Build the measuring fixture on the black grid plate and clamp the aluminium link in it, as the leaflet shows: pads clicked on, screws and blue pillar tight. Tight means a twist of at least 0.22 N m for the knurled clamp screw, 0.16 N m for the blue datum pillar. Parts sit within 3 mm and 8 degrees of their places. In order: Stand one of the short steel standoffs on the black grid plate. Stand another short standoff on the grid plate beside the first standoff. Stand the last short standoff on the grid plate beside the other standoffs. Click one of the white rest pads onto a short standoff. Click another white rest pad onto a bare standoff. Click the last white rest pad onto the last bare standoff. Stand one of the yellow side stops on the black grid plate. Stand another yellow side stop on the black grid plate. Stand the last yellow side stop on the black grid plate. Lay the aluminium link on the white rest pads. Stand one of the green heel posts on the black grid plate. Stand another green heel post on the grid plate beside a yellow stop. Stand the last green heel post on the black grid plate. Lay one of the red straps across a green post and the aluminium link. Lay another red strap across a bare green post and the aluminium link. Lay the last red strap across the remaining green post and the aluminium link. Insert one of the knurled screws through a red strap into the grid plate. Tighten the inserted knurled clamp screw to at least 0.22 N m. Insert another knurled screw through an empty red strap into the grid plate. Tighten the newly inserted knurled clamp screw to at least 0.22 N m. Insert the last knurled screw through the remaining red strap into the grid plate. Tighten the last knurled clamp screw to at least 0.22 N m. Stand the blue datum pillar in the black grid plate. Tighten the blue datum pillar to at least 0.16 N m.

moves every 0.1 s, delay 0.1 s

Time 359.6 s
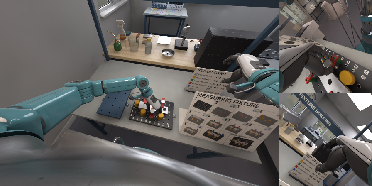C553 R595569331514583554520444580065t515506625i524587625m507587626e631562231 L522641318500600500417500556033t516477624i524429625m506429625e439579310 E514553

hold
hold
L499501499
hold
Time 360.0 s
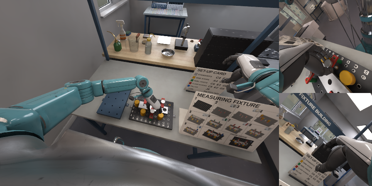C553 R595569331514583554520444580065t515506625i524587625m507587626e630562231 L521641318500600500417500556033t516477624i524429625m506429625e438580310 E514553

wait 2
Lt500496500i500505500m500505500
L500500500500501500500
Lt500496500i500505500m500505500
L500500500500502500500t499496500i500505500m501500500
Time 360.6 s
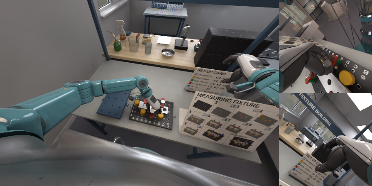C553 R595569331514583554520444580065t515506625i524587625m507587626e630562231 L521641318500600500418500557027t516475624i524433625m506433626e438580309 E514553

L500500500500503500500t499501500i500505500
L500500501500506500500t500494499i500503499m500504499
L500500501500517500500t502481494i499509497m499511496
L500500501500529500500t503473490i498512495m499514494
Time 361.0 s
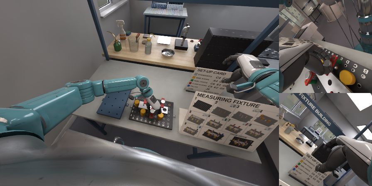C553 R595569331514583555520444580065t515506625i524587625m507587626e630562231 L521641318500600500423500563024t516473624i524436626m507434626e442579310 E514553

L500500501500536500500t501475492i498513496
L501499500500535500500t499473490i497514495m500514494
L500499499500522500500t497471488i497516494m500515494
L500499499500509500500t495468486i497518493m500515493
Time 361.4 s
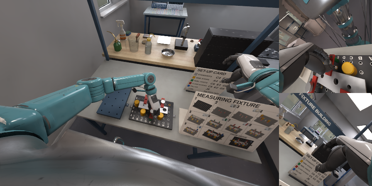C553 R595569331514583554520444580065t515506625i524587625m507587626e630562231 L521641318500600500460500592019t523470624i524436625m506437624e455576311 E514553

Lt492468486
hold
Lt494476490i498514495m500511495
L499499500500499500500t497491498i499505499m500504499
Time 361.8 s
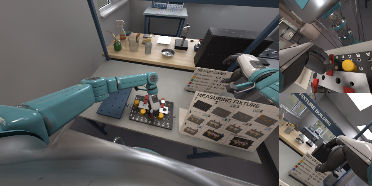C553 R595569331514583554520444580065t515506625i524587625m507587626e630562231 L521641318500600500463500593018t524470624i524436625m505437624e455576311 E514553

L499499500500495500500t500501500i500499500m500499500
L499499500500477501500t500501500i500499500e475503502
L499500500500458501500t500501500i500498500m500498500
L499500500500448500500t500501500i500498500m500498500
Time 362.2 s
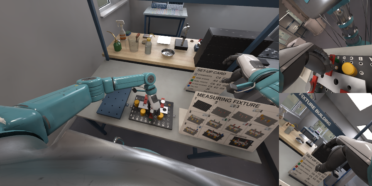C553 R595569331514583554520444580065t515506625i524587625m507587626e630562231 L521641318499600500443499582023t524472624i524434625m505435625e451577311 E514553

L500500500500446499500t499505500i500496500m500496500
L501500500500447499500t495505500i500496499m501496499e460517483
L501499499500450499500t493504501i500497500e471527474
L500499500500466499500t494501500m501499500
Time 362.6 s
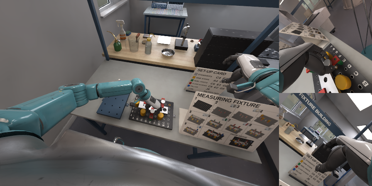C553 R595569331514583554520444580065t515506625i524587625m507587626e630562231 L521641318499600500401499511032t520477624i524430625m506429624e430585304 E514553

Lt496500500
L500500501501497499500
hold
hold
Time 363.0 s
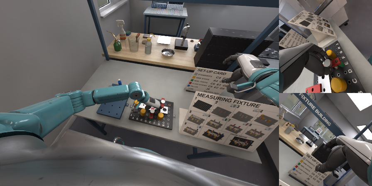C553 R595569331514583554520444580065t515506625i524587625m507587626e630562231 L521641318500600500400500499033t516477624i524429625m506429625e428587302 E514553

L500500500500501500500t499498500i500502500m500501500
Lt499496500i500505500m500504500
L501500500500501500500t499496500i500505500
L500500500500502500500t500496500i500505500m500504500
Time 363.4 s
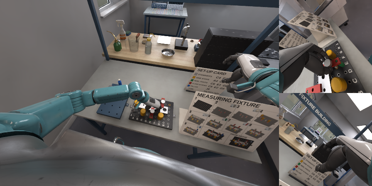C553 R595569331514583554520444580065t515506625i524587625m507587626e630562231 L521641318500600500400500500026t515474624i524433626m506432625e428587302 E514553

L500500500500503500500t500501500i500506500m500504500
L500500500500506500500t500495499i499503499m500502499
L500500500500517500500t501481494i498509497m500508497
L499500500500529501500t503467487i498515494m500513494
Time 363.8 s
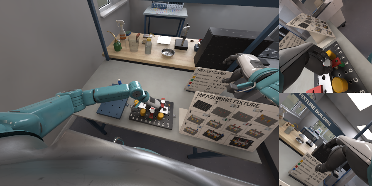C553 R595569331514583554520444580065t515506625i524587625m507587626e630562231 L521641318500600500401500512023t516472624i524435625m506434625e430585304 E514553

L500500500500536500500t503465485i498518493m500515493
L501499499499535500500i497520493m500516493
L500499498499523500500t497467486
hold
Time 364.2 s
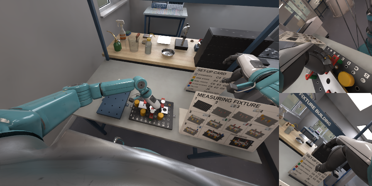C553 R595569331514583554520444580065t515506625i524587625m507587626e630562231 L521641318500600500415500553019t523470624i523435625m506436624e438582308 E514553

Lt493467485i498519493m499514494
hold
L500499499501504500500
L500499499501520500500t492468486m501514494
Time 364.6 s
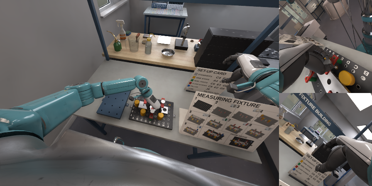C553 R595569331514583554520444580065t515506625i524587625m507587626e630562231 L521641318500600500417500556018t522469624i524436625m504436624e438582308 E514553

L501499499500535500500
L501499499499527500500
L500499499500512500500t490468486i497518494
Lt488468485
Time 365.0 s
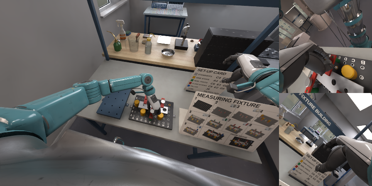C553 R595569331514583554520444580065t515506625i524587625m507587626e630562231 L521641318500600500439500580018t524469624i524436625m505437624e447579309 E514553

hold
Lt494475490i498513495m501510495
L500499500t496491498i500504499m500504499
Lt500501500i500499500m500499500
Li500499500
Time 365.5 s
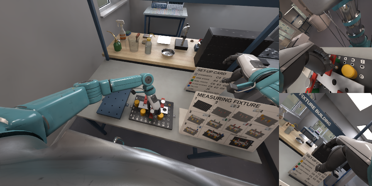C553 R595569331514583554520444580065t515506625i524587625m507587626e630562231 L522641318500600500440500580019t525470624i524435625m504437624e447579310 E514553

Lt499501500i500498500m500498500
Lt499501500i500498500m500498500
Lt497506500i500495500m500494500
L500500500t493511500i500492500m501489500
Lt492509500m502492500
